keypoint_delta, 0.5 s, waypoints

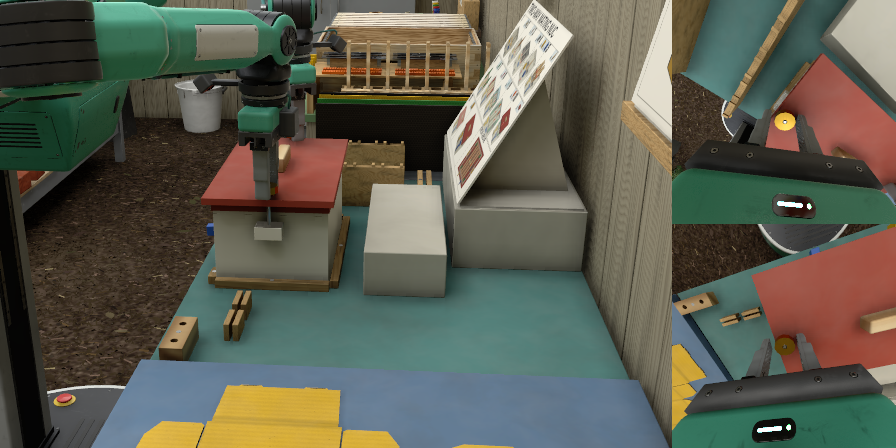R -98 399 1172, 0 100 1, 18 0 98, 37. L -74 399 1469, 0 100 0, 37 0 -93, 37. Base. Camera 1344, 0 36 93, 100 0 0

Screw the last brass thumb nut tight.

R500500500530500525472500475 L500500499514500535486500466 B500500500
